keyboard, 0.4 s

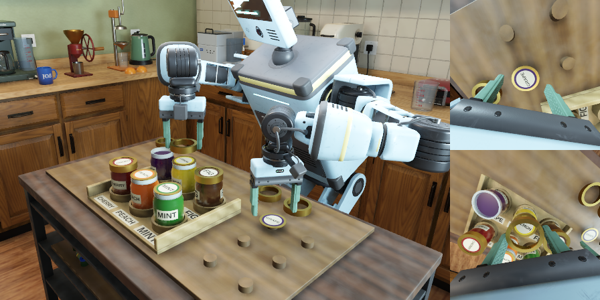R -103 348 925, 0 100 0, 100 0 -6, 71. L 121 452 778, 1 100 0, -99 1 -17, 85. Base. Camera 516, 0 37 93, 100 -1 0

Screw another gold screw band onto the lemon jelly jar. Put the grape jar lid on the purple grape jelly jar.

R> a1 f16 w1 x11 L> a1 f16
